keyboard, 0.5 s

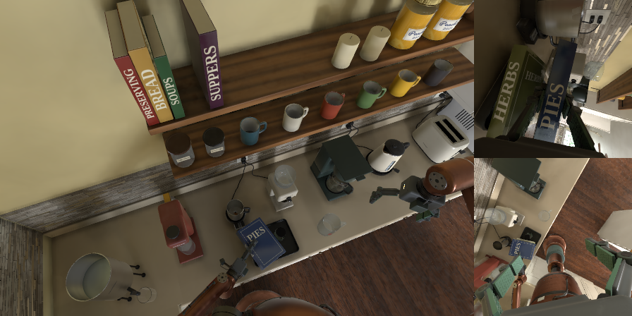R 514 858 265, 0 100 0, 91 0 -42, 138. L 63 1446 257, 54 29 79, 25 -95 18, 33. Camera 2499, -1 88 48, 100 1 0

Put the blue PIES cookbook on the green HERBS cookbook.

L> f9 x33
